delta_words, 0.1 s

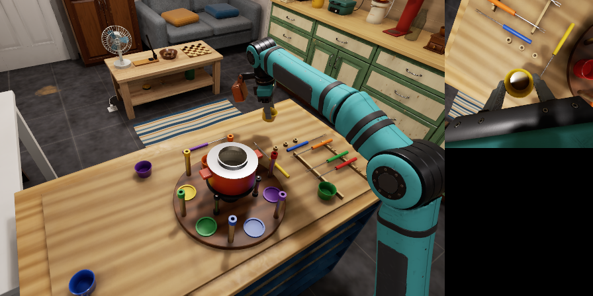R 196 581 836, 25 97 -7, -30 1 -95, 55. Camera 726, 2 68 73, 100 -3 0

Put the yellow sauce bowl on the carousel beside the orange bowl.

R left 49 up 19 near 43 ccw 2 tipleft 1 close 10
